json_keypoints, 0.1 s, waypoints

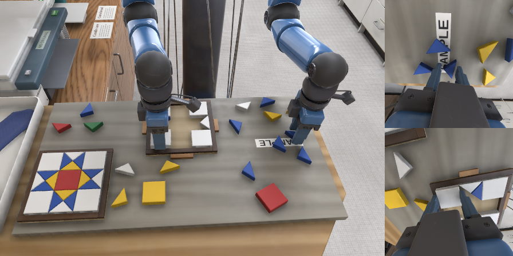R 482 -127 53, 0 0 -100, -100 -6 0, 53. L 458 244 41, -1 0 -100, -100 10 1, 37. Base. Camera 957 -54 669, -63 2 -77, 0 100 2
{"right": {"points": [481.8, -126.7, 173.5, 518.2, -125.1, 53.5, 445.6, -129.4, 53.4]}, "left": {"points": [458.7, 244.7, 160.7, 429.7, 247.2, 40.9, 485.9, 241.7, 40.5]}, "base": [0.0, 0.0, 0.000]}

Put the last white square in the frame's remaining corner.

{"right": {"points": [481.4, -127.9, 172.2, 523.2, -125.7, 52.3, 440.6, -130.8, 52.0]}, "left": {"points": [458.5, 244.7, 159.6, 436.7, 246.4, 39.7, 479.1, 242.5, 39.5]}, "base": [-0.3, 0.2, -0.001]}
